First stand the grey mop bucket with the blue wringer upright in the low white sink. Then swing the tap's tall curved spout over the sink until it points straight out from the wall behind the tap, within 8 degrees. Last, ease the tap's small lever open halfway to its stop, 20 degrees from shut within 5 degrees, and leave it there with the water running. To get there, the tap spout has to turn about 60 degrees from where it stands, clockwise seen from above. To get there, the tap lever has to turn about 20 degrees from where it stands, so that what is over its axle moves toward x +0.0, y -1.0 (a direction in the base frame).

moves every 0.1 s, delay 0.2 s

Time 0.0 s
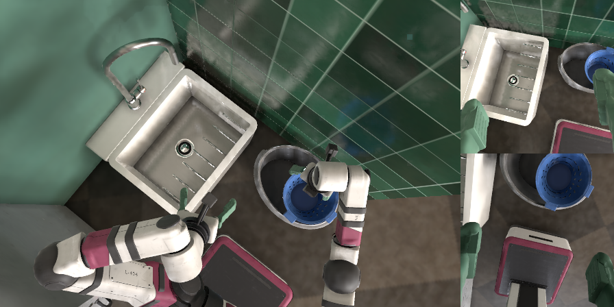C582 R559781271500600500579500439100e569744214 L490735259519582554597492478100e421696225

hold
R500502500 L500502500
R500506500e500506500 L500506500e500506500
R500512500e500513500 L500512500e500513499
R500518500e500518500 L500518500e500519499
R500522500e500522500 L500522500e500522501
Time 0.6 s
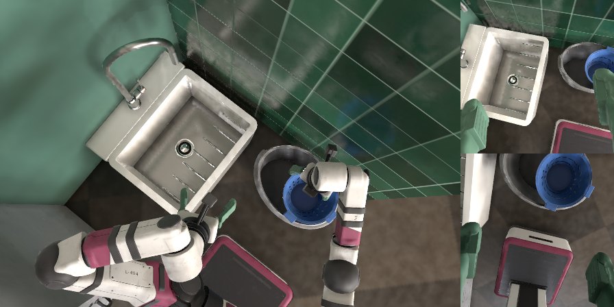C582 R559784271500600500579500439100e568747214 L490738259519582554597492478100e421699225

R500526500e500526500 L500526500e500523504
R500524500e500524500 L500524500e500522503
R500521500e500521500 L500521500e500520500
R500519500e500520500 L500519499e500520499
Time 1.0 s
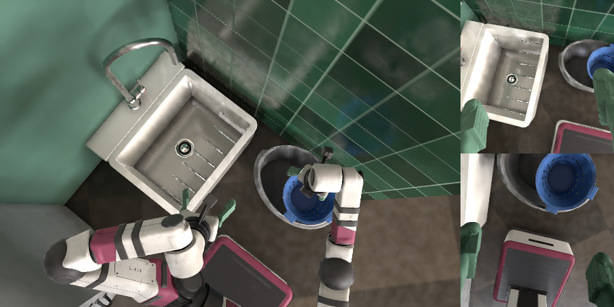C582 R559795271500600500579500439100e569757214 L490749259519582554597492478100e420709226

R500520499e500520500 L500520499e500520500
R500520500e500521500 L500520500e500520501
R500519500e500519500 L500519500e500519500
R500519500e500519500 L500519500e500519499
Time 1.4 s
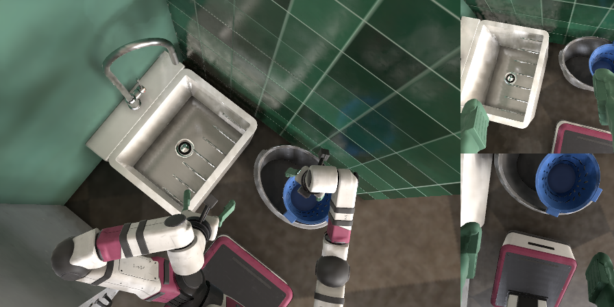C582 R559804271500600500579500439100e569766214 L490758259519582554597492478100e420718226

R500519500e500519500 L500519500e500520499
R500520500e500520500 L500520500e500521499
R500521500e500522500 L500521500e500521500
R500521500e500521500 L500520500e500521500
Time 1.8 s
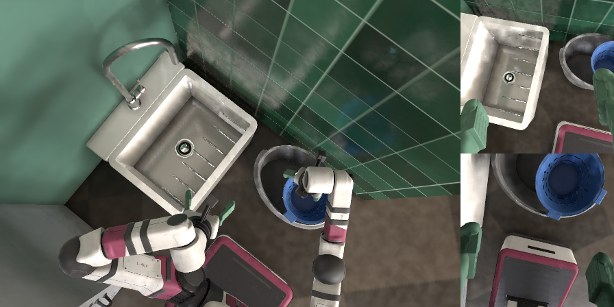C582 R559813271500600500579500439100e568775214 L490767259519582554597492478100e420727226

R500520500e500521500 L500520500e500521500
R500517499e500519500 L500518499e500520498
R500512499e500514500 L500513499e500516495
R500506500 L500506500e500509497
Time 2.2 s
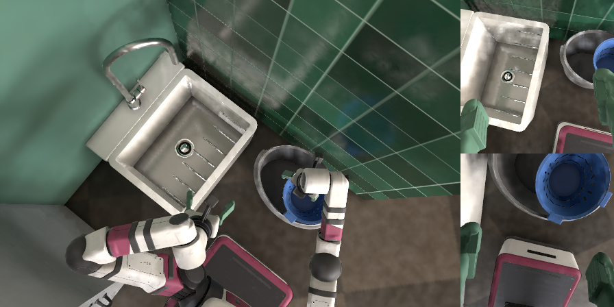C582 R559822271500600500579500439100e568784214 L490776259519582554597492478100e420736226

hold
hold
hold
hold
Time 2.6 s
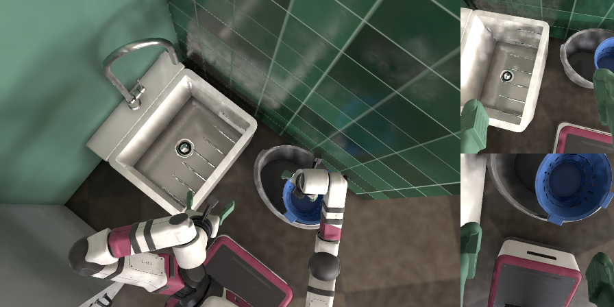C582 R559823271500600500579500439100e568785214 L490777259519582554597492478100e421738225

R501500500
R504495503502499501500
R508489507505498501500
R514481512509498502500
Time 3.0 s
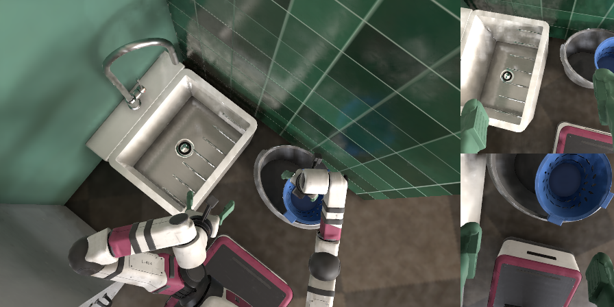C582 R559822271499600501579501439100e569785214 L490777259519582554597492478100e421739225

R518474515512497504500
R521467518514496504500
R522464518514496504500
R517471512509501503500
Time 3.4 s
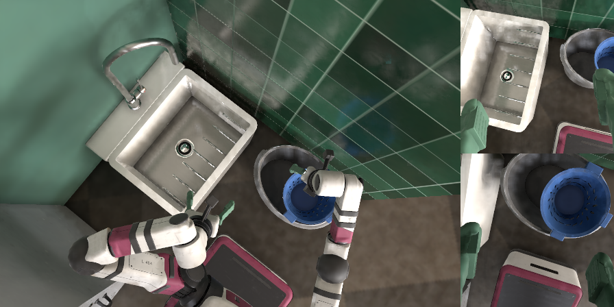C582 R567811278494598518582515444100e575779212 L490777259519582554597492478100e421739225

R512480505503507501500
R516485502501512498500
R523485501501515495500
R528482502504513495500
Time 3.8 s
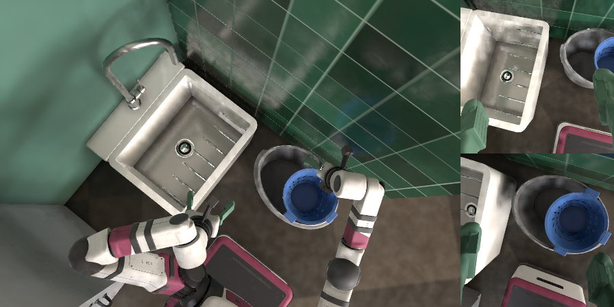C582 R574801281495596526576521439100e577769211 L490777259519582554597492478100e421739225

R527479503506510495500
R521482502505508496500
R513487501503505497500
R507494501502502498500
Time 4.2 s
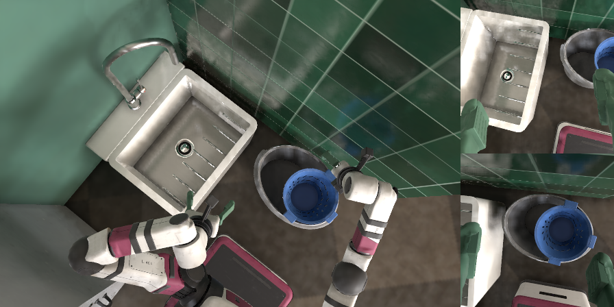C582 R585793282506595532567520428100e580763209 L490777259519582554597492478100e421739225

R502498501
hold
hold
hold
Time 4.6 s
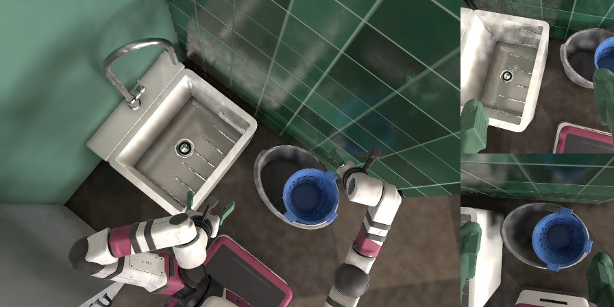C582 R587791282508594534566520427100e580762208 L490777259519582554597492478100e421739225

L501500500
L502500502500502500500
L504500505500503499500
L506501509500505498500
L508502512500506498500
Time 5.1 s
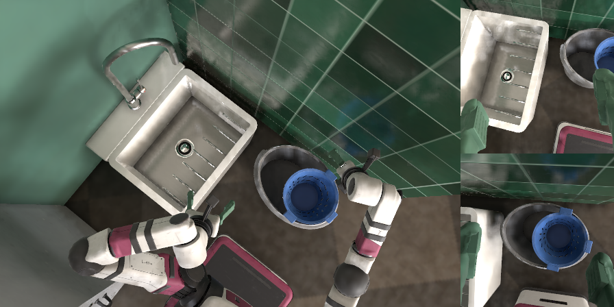C582 R586791282508594534566520427100e580762208 L491777259520582554597492476100e421739227

L510502514501507497500
L513503516501508496500
L515504519501510496500
L516506521501510495500
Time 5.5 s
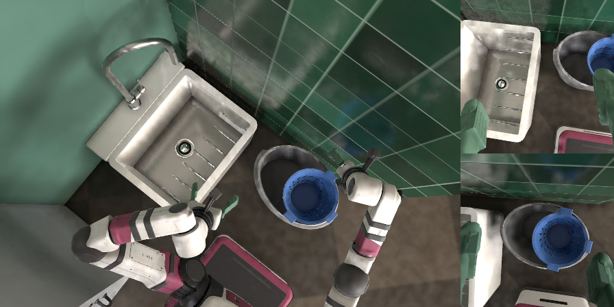C582 R586791282508594534566520427100e580762208 L494778265529581552594488467100e420745236

L517508522501510494500
L519511524501510494500e506532531
L521514526501510494500e507530525
L522516526501510494500
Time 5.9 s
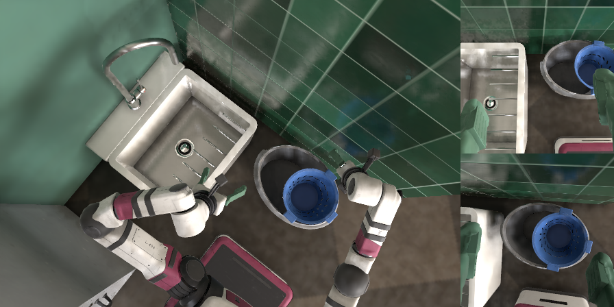C582 R586791283508594534566520427100e580762208 L502782275543578546586481452100e422759250

L524520527501509493500
L525526527501507493500
L525529525500506493500
L526533522500506493500
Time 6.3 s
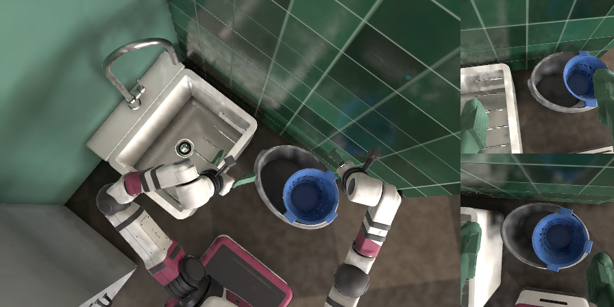C582 R586791283508594534566520427100e580763208 L513792289557572539575473440100e428778262

L527538520500505494500
L527542517499504495500
L527546512499504496500
L527548508499503497500
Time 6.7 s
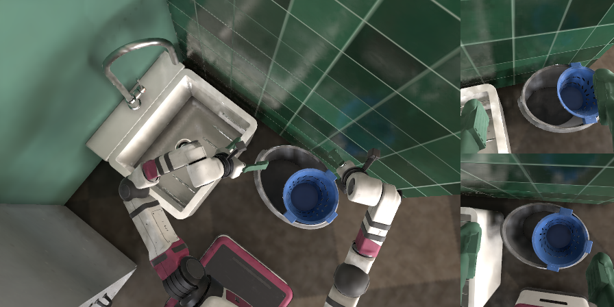C582 R586791283508594534566520427100e580762208 L523806297566567534568466435100e438802267

L527551504499503498500
L527553500499503499500
L525554495499502500500
L524555491499502501500
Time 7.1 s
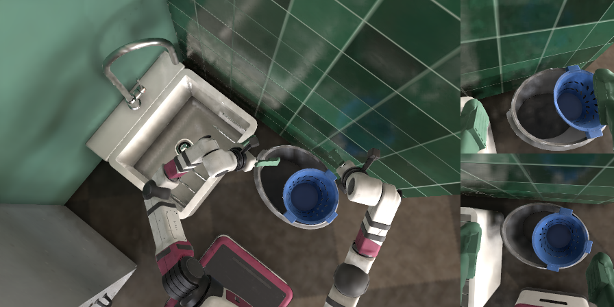C582 R586791283508594534566520427100e580762208 L535828300570565528562462432100e451824262

L522554488499503503500
L520552484499503504500
L518549481500503504500
L516545479500504504500
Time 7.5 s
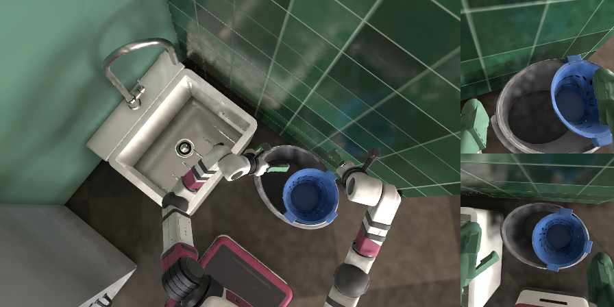C582 R586791283508594534566520427100e580762208 L546853296570568524561463430100e463840251

L514540479499504504500
L512534479499504503500
L510528480500503503500
L509522483500503503500
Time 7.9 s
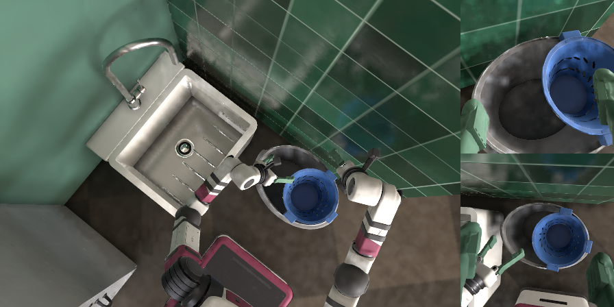C582 R586791282508594533566520427100e580762208 L553872287567572519558466426100e470848240

L507516487499503502500
L504510491
L502505495
L501501498500500501500
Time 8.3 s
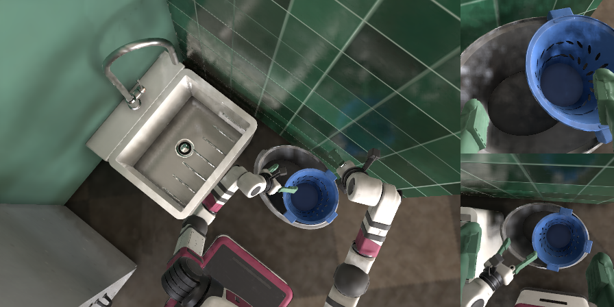C582 R586791282508594534566520427100e580762208 L557881280565574516556467424100e474851235

L500500500
hold
hold
L500507500500500500486
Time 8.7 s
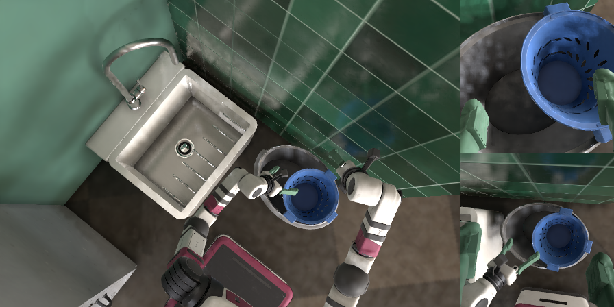C582 R586791282508594534566520427100e580762208 L557882279564575516556468424100e475851235

L500516500500500500460
L502527500
L505536501500500500460
L513540503500500500460
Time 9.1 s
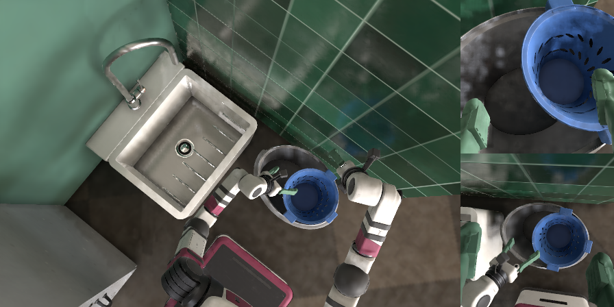C582 R586791282508594534566520427100e580762208 L558889279564575516556467424091e476852233

L519540505500499499460
L522536505501499500466
L520529504501500500471
L515521504
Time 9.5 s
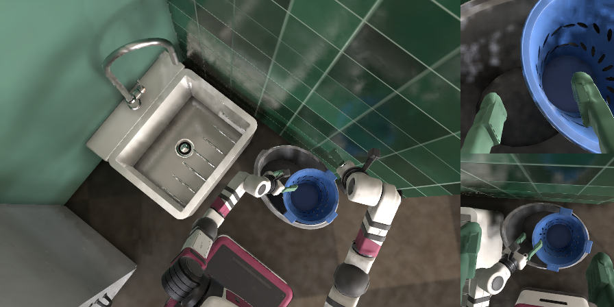C582 R586791283508594534566520427100e580762208 L565906281565575516556467424056e485850235

L511514503
L506507502
hold
hold
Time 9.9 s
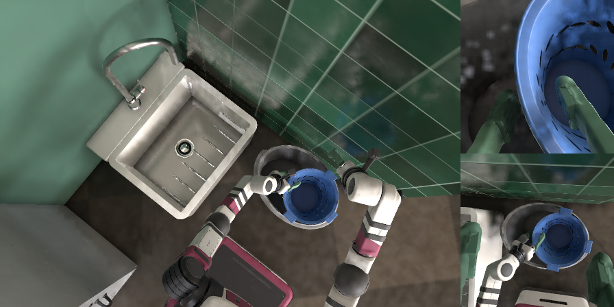C582 R587791282508594534566520427100e580762208 L570913282565574515556467424036e494845239

L500500500500499500464
hold
hold
hold
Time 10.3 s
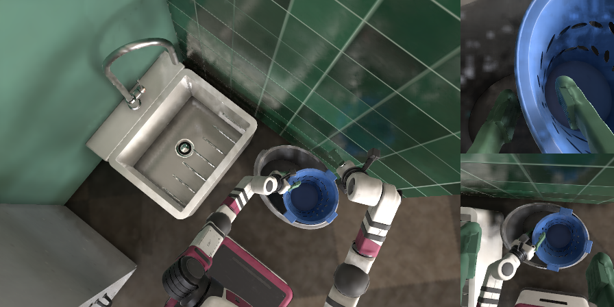C582 R586791282508594534566520427100e580762208 L570913283565574516557467424036e494845239

hold
hold
hold
hold
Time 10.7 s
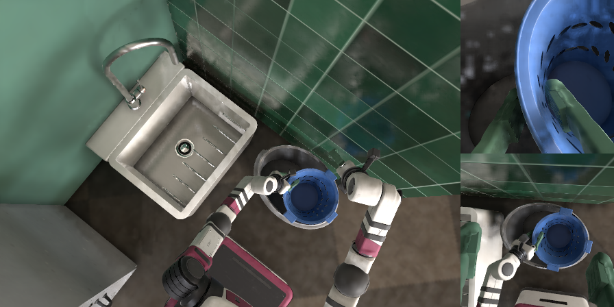C582 R586791282508594534566520427100e580762208 L570913282565574516557467424008e494845239

hold
hold
L499500500500500500500
R500500500
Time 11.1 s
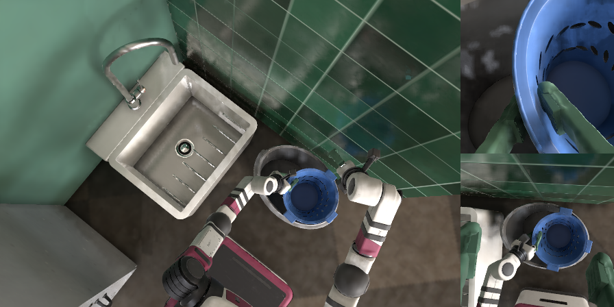C582 R587791282508594534566520427100e580762208 L570913282565574516556467424004e494845239

hold
L500500500
hold
L500498500
L500493500
L500485500
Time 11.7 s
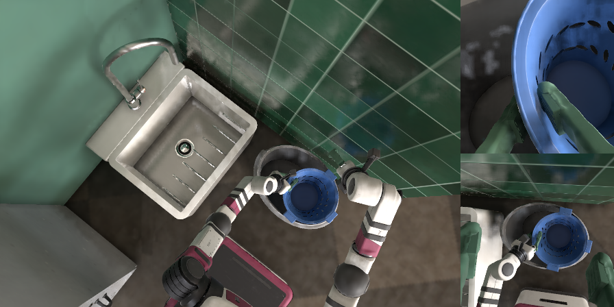C582 R587791283508594534566520427100e580762208 L570913282565574516556468424003e494845238

L502475501
L501471500
L500472500
L500478499
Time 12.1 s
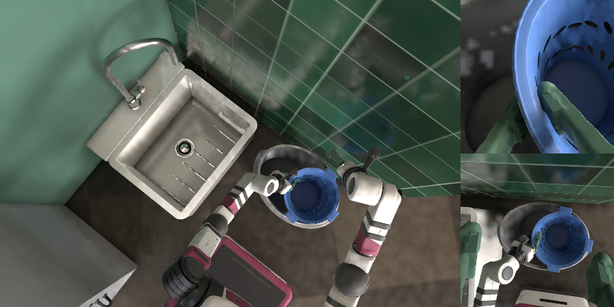C582 R587791283508594533566520427100e580762208 L570904283563576516557469424003e490847237

L501487499
hold
hold
hold
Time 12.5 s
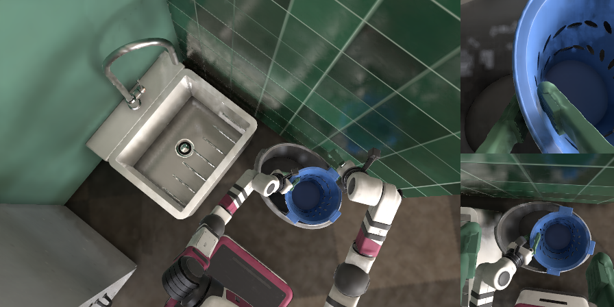C582 R587791283508594533566520427100e580763208 L570900282564575517557468424003e488848236

hold
L500496500499500499500
L501496499
hold
L500496500499500499500
hold
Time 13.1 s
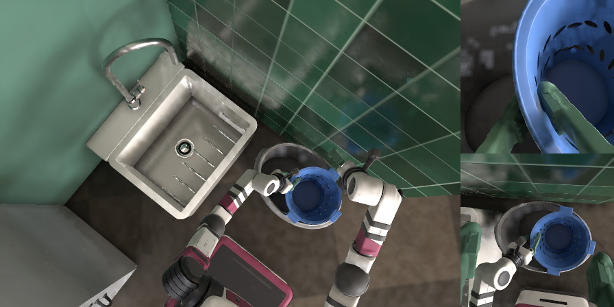C582 R587791283508594533566520427100e580762208 L570900282564575516557468424003e489848236

L499497500
L498493499499499499500
L497485499499498499500
L495474500499496499500
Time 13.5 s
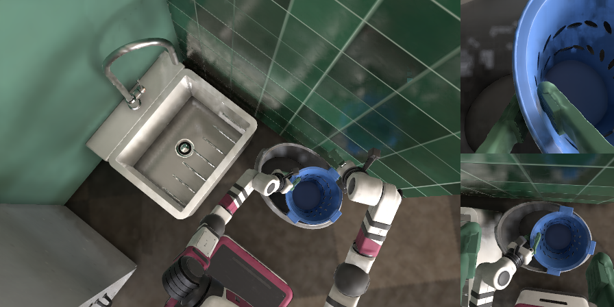C582 R587791283508594533566520427100e580762208 L570900282564575516557468424003e488848236

L492463500499494498500
L490454501499492497500
L489449501499491497500
L488446501499491497500
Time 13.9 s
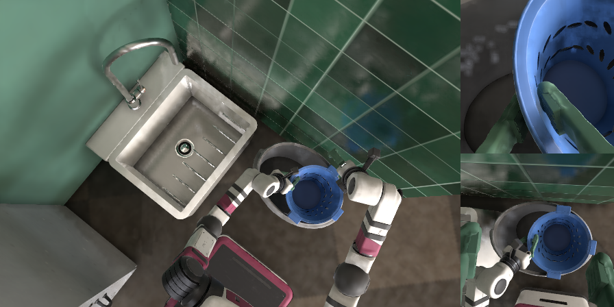C582 R587791283508594533566520427100e580762208 L567888283563575520563467429004e484850235

L487445501499492497500
L485446502499493497500
L484446503500493497500
L482447503500493498500
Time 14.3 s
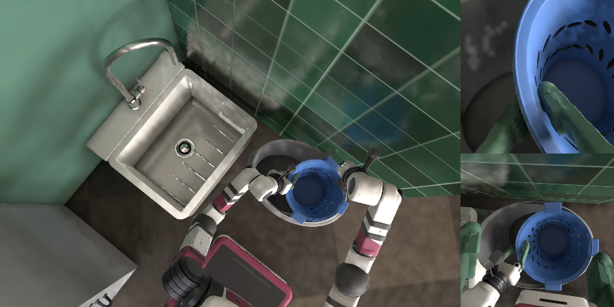C582 R587791283508594533566520427100e580762208 L561865283560575527571465439004e480847241

L481447504501494498500
L479448505501496498500
L478449505501496498500
L474454507501494499500
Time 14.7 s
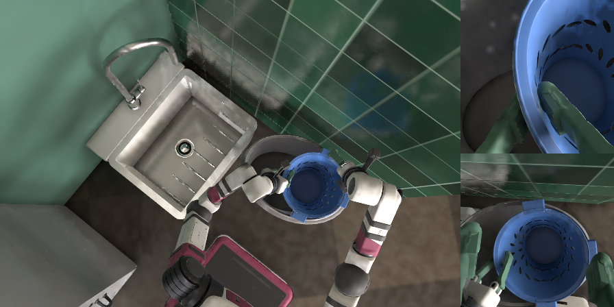C582 R587791283508594533566520427100e580762208 L553843285558575533577464447004e475837255

L467462511501490499500
L462474515500486498500
L460487518500483499500
L460496519501481500500
